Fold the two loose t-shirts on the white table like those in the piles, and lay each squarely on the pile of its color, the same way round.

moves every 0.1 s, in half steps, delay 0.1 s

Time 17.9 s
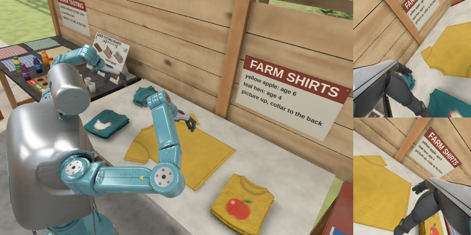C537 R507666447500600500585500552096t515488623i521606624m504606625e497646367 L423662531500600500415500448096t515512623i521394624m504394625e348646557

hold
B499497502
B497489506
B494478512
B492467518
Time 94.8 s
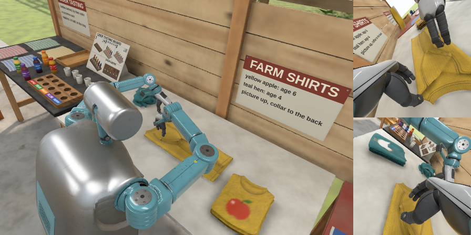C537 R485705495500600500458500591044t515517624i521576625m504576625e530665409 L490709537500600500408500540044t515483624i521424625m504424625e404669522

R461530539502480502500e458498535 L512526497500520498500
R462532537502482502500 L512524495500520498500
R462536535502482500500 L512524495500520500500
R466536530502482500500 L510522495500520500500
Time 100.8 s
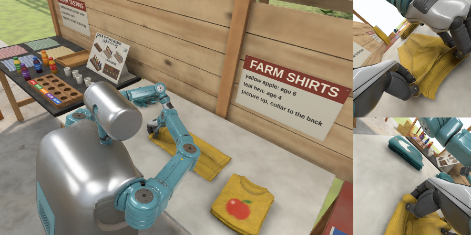C537 R476723503500600500433500574002t516541622i521558625m504558624e515674420 L499722531504600498426505567000t517459622i521444624m504446624e419677519

R517464483504500502500e535472482 L517464483502498498500
R519462481504500502500t501511496e537464479 L519462481504500498500i500510496m501503499
R523460478 L523460480
R523460478502500502500i499490497 L523460478502500498500t500488495
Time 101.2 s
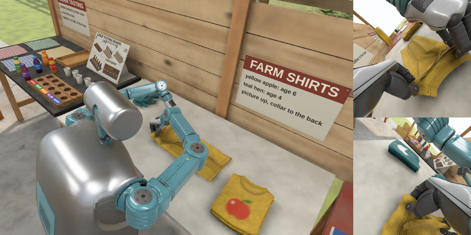C537 R480715499500600503433497574002t516541622i522558624m504558624e523669416 L503715527506600500426505567000t517458622i521444625m504446624e420675519

R523462480504500502500 L523460478
R521464481504500502500 L521464481502500498500
R519468481502500502500i499490496m501495499 L521466483
R517470483502500502500 L519470483504500498500
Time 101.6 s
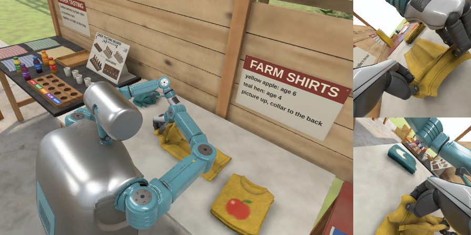C537 R484708496499600506433495574002t516541622i522557625m504558624e529666411 L507707524507600501426505567000t517458622i522444625m505446624e423672519

R517472485502500502500 L517472483
R517472485504500502500t501513495i499490496 L517474483502498498500
R517474485 L517474485502498498500
R517476483504500502500 L517474485504500498500
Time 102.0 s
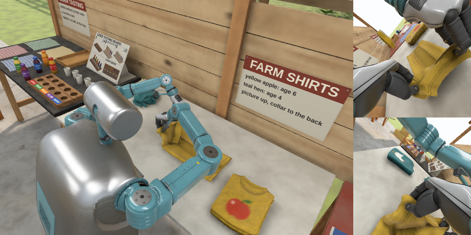C537 R488701492497600508433492574001t516541622i521557625m504557625e533664407 L512701520509600503425504566000t517458622i522444625m505446624e425669518

R517476483 L517474483
R519476483504502502500i499489496e519486479 L517476483502500498500e512482497
R519476485 L519476483
R517476483502500502500 L519476481502500498500
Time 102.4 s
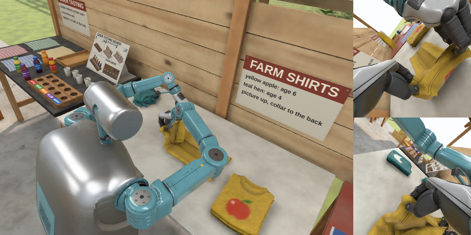C537 R491696489497599511433490574001t516541622i521557625m504557625e537662402 L515696517510599505425504566000t517458622i522444625m505446624e428666517

R519476481504500502500 L521476481504500498500
R523476478 L523474480
R526472476504500502500 L526474476502500498500
R528472474 L528472474502498498500
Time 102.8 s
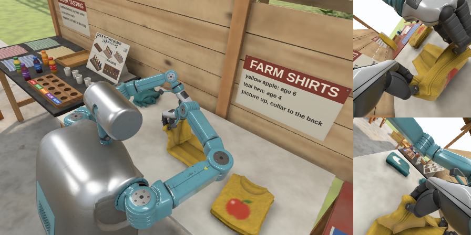C537 R495691485496599513434487574001t516541622i521557625m504557625e541660397 L519690513511599507425504566000t517458622i522444625m505446624e431663516

R530472472502500502500 L530472472504498498500
R528472472504500500500 L530472472
R528474474504500500500 L528472472502500498500
R526476476504500502500 L526476474502500498500
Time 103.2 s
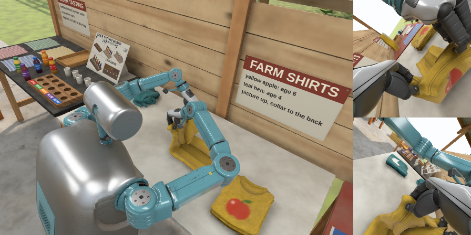C537 R502684479495598517434484573001t516541622i521557625m504557625e545659391 L526684506512599509425503566000t517458622i522444625m505446624e437659513

R523480480 L521480481504500498500
R515486483502500502500 L517486485504500498500
R509490489 L509490491
R506496496502500500500 L504496496
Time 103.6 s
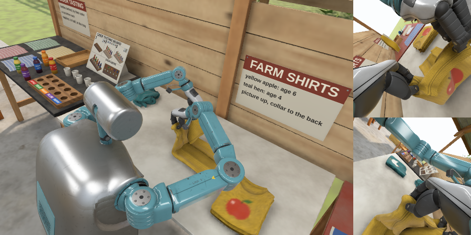C537 R506680475494598519434482573001t516541622i521557625m504557625e548659386 L530680503513599511425503566000t517458622i522444625m505446624e441657511

hold
hold
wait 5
R506506494502500502500 L508504493502500500500
R511510487 L513510487
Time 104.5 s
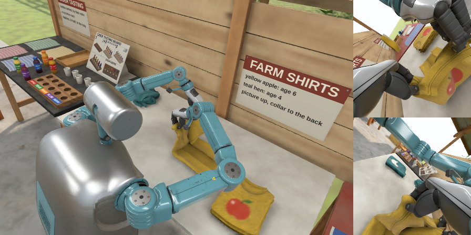C537 R507680474494598519434481573001t516541622i521557625m504557625e548659385 L531679502514598511425503566000t517458622i522444625m505446624e442656510

R519514481504500502500 L521514481502500498500e510500493
R523518478504502502500 L522516476502500498500
R526520476504500502500 L524518474504500498500
R528522474504500502500 L526522472
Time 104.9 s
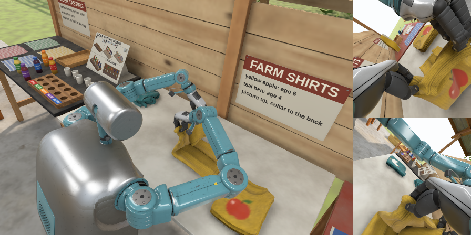C537 R510683471493597522435479573001t516541622i521557625m504557625e550663379 L535682499515598512425503566000t517458622i522444625m505446624e444657509

R528522472504500502500 L528524472502500498500
R526522472504500502500 L528524472502498498500
R524522474504500502500 L526522474504498498500
R524524476 L524522476504500498500
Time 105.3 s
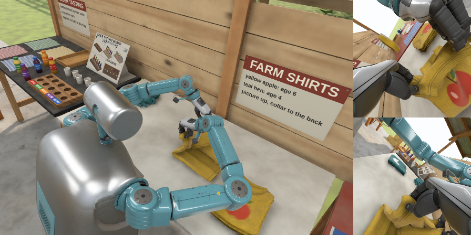C537 R516687466491596525435475572001t516541622i521557625m504557625e552668371 L541687493516598514424502565000t517458622i522444625m505446624e448659506

R523522478502500502500 L523522478
R519520481504500502500 L521522481502500498500
R519522483504500502500 L519520483504500496500
R519522483504500502500 L517520483
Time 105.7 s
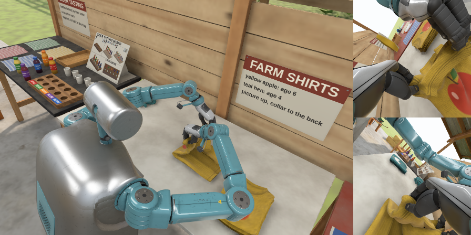C537 R521692461490596528436473571001t516541622i521557625m504557625e553672365 L545691488517597516424502566000t517458622i522444625m505446624e452661503

R517522485 L517522483502500498500
R517522483502500502500 L517522483502500498500
R517522483504502502500 L517524485502498498500
R517522483 L517524485504498498500
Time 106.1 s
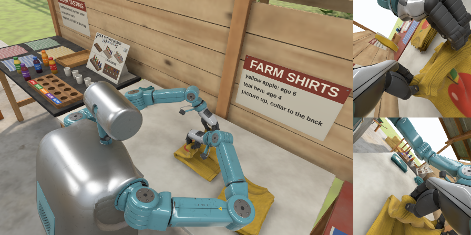C537 R524696458490595530436471571001t516541622i521557625m504557625e553676359 L549695485519597518424502565000t517458622i522444625m505446624e454663501

R517524485504500500500 L517524483e511502489
R517526485504500502500 L517524483502500498500
R519528483504500502500e496512472 L519528483502500498500
R521530481e496510470 L521532481504500498500
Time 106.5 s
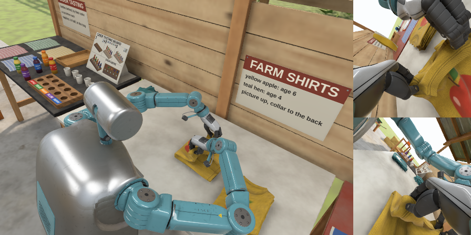C537 R528702454489594533437468570001t516541622i521557625m504557625e552680354 L553701481520596520424502565000t517458622i522444625m505446624e457664498

R521534479504500502500e494514472 L521536479504500498500
R523538478 L523540478502500498500
R523538478504500500500 L525540478502500498500
R521538479504502500500 L523538478504500498500
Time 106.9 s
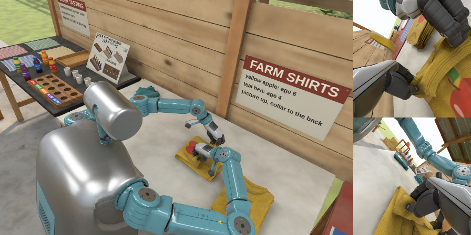C537 R532708451488593535437465569001t516541622i521557625m504557625e551682348 L557707478521595522424502565000t517458622i522444625m505446624e460667494

R521536481504502502500 L521536481
R519532483 L517532483504500498500
R515526485502500502500 L513524487
R509518489504500502500 L509518491502498498500e507500489
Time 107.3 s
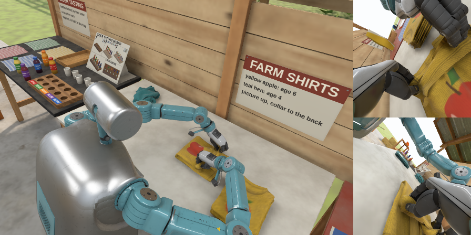C537 R536715447487592538438463569001t516541622i521557625m504558625e549686343 L561715473522595524424501565000t517458622i522444625m505446624e464671488

L506510496
R502504498
hold
hold
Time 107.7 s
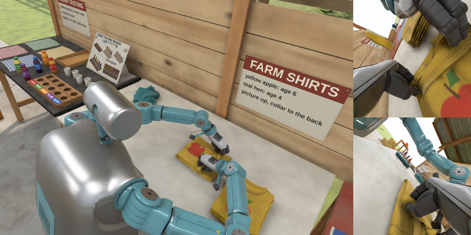C537 R538718445487591540438461568001t516541622i521557625m504558625e549688342 L563718472523594525423501564000t517458622i522444625m505446624e465671487

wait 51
R500498500 L502500500
Rt501510497i499491497m500496498 L502498498t500491497i499508497m500502499
R500496500t500501500i500497499m500500499 L502496498t499499500i499502499m500498500
R500494500t499494502i500503500m500503500 L502496500t498507501i499497500m499494501
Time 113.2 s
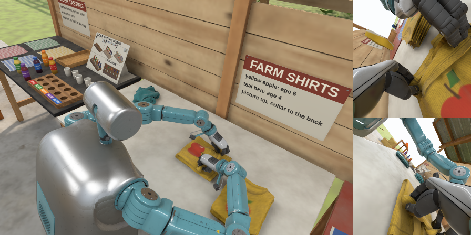C537 R538718445487591540438461568002t516541623i521557625m504558625e549687342 L563718471523594525423501564000t517459622i522444625m505446624e465671486

R500494500t500489501i500507500m500507500 L502494500t498512502i500492501m499490501
R500494500t500492501i500505500m500503500 L500494498t498510502i500495501m500495501
R500492500t500490500i500507500m500506500 L500494498t499510501i500493501m500493501
R500490500500500498500t500496500i500502500m500502500 L500494500t500506500i500495500
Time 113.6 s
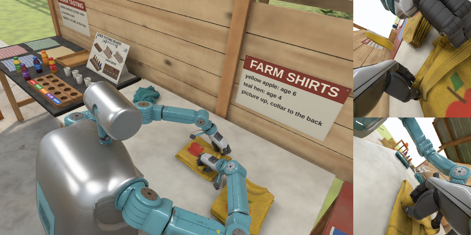C537 R538717445486591540438461568015t515532624i521562625m504563625e549687342 L564717471523594525423501564015t515468624i521438625m504437625e465670486

R496490504494500494500t500497500i500503500m500503500 L498492502494502498500m500496500
R493488511485498491500t500501500i500500501m500500501 L494488504488504497500
R489486519481498489500 L489488509484504495500
R488484523481498489500t500502500i500498500m500498500 L485486509484504495500
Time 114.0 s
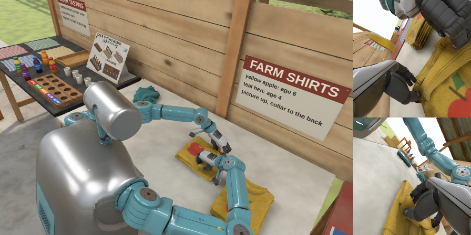C537 R537715446491594534436468570022t515528624i521566626m504565625e550685344 L563715472525595519425506565025t515473624i521433625m504433625e464670488

R486484525481498489500t500506499i500495499m500497499 L483484511484504495500
R484484529481498489500t501513497i500492497m500496498 L481484511484504497500
R482484529481500489500t502518495i500489496m500494498 L481486509484504497500
R484486525481500489500e506466554 L483486509484504495500
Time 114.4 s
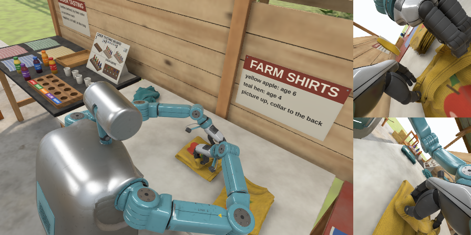C537 R534712451498598520433484573008t516537622i521559624m504562624e552680354 L559712473528596507427516566025t515473624i521433625m504433625e460673493

R487488521481498487500i500494498m500496499 L487488509484504495500
R491490517483498489500 L491494509486504497500
R495496508489500493500t501507498i499494499 L494496502492504499500
Rt500505498i499496499m500499500 L498498500
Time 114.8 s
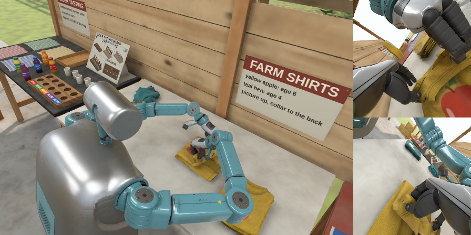C537 R532710455505600508432497573003t516540622i521557623m504558624e553673365 L557710474531595497429525566026t515473624i521433625m504433625e456676497

R500500500t500502500i499497500
Rt500501500i500499500m500500501
R500500500t500498501i500500501m500501501
R502504496498500502500 L504504498
R505508492496500504500t500498500 L508506495502498502500
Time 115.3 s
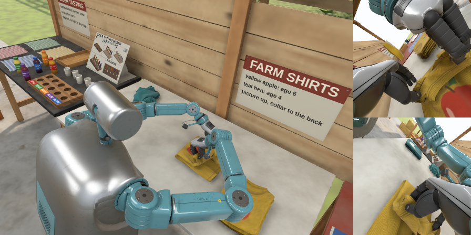C537 R532709455506600507432499573005t515539623i521558625m504559625e553673366 L557710474531595496430526566026t515473624i521433625m504433625e456676497

R509512487t500499500 L512510493504498502500
R511516483496498502500t500499500 L513510491
R513518479496498502500t500499501i500501500 L515512491504498502500
R515518479496500504500 L517514491504498502500
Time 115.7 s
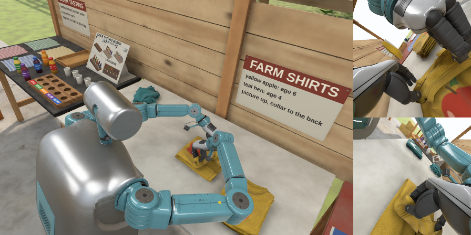C537 R534712452504600505432500573007t515537623i521558625m504559625e553674364 L559711473530595498429524566026t515473624i521433625m504433625e458676495

R515518479 L517514489504500502500
R513518481498500502500 L517512489504500502500
R513516483496500502500 L515510491504498502500
R511514485496500504500 L513510491504498502500
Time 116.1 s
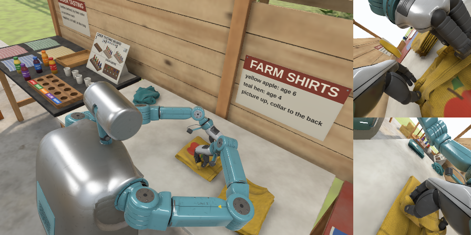C537 R536716448502600503432499573009t515536624i521559625m504559625e553676361 L562714471528596501428521566026t515473624i521433625m504433625e462676490

R507510487496500504500 L510508493
R505506492t500499500 L508504495504500502500t500503500i500497500m500497500e509486491
R504502496498500500500t500498500i500501500m500501500 L506502498e506484496
Rt500497500i500502500m500502500 L504500498e504488498
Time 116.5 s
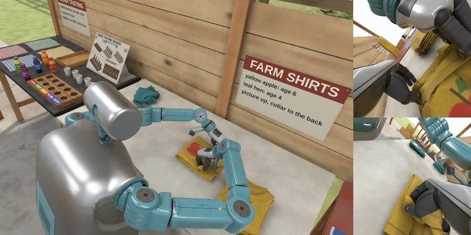C537 R538718445500600500432500573009t515535624i521559625m504559625e553677359 L564716470527596503427518566027t515474624i521432625m504432625e465674486

Rt500492500i500508500m500508500 Lt500503500i500497500m500497500e500492498
R500498500t500497500i500503500m500503500 Lt500503500
R502498498t500493500i500507500m500507500 L502498498t500505500i500496500m500496500
Rt500497500i500503500m500503500 Lt500503500i500498500m500498500
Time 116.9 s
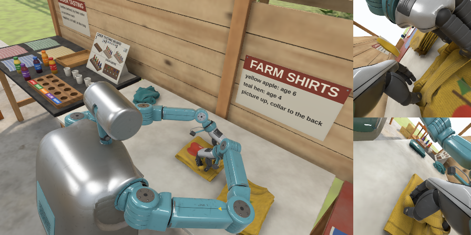C537 R538718445500600500432500573020t515529624i521564625m504564625e553676359 L565716470527596504427518566034t515478624i521428625m504428625e465672486

R500498500t500492500i500508500m500508500 L502498498t500505500i500495500m500495500
R500496500t500498500i500502500m500502500 L500496500t500502500i500498500m500498500
R500496500t500493500i500506500m500506500 L500496500t500505500i500495500m500495500
Rt501497500i500502500m500502500 Lt500502500i500498500m500498500
